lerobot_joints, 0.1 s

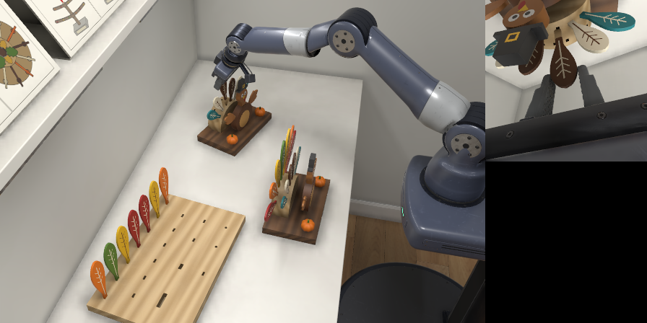R joints 21 69 35 -11 49 2, 749 -295 201, 37 -30 -88, 34 93 -17, 33. Torso joints 577. Base. Camera 383 1001 1096, 16 -72 -68, -98 -22 0
{"j1.pos": 20.7, "j2.pos": 69.0, "j3.pos": 35.5, "j4.pos": -11.4, "j5.pos": 49.1, "j6.pos": 2.3, "grip.pos": 30, "t1.pos": 577.2, "forward.pos": 0.0, "left.pos": 0.0, "turn_left.pos": 0.0}

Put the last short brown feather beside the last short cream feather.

{"j1.pos": 20.8, "j2.pos": 69.5, "j3.pos": 35.8, "j4.pos": -11.5, "j5.pos": 48.1, "j6.pos": 2.4, "grip.pos": 20, "t1.pos": 577.2, "forward.pos": 0.0, "left.pos": -0.1, "turn_left.pos": 0.0}
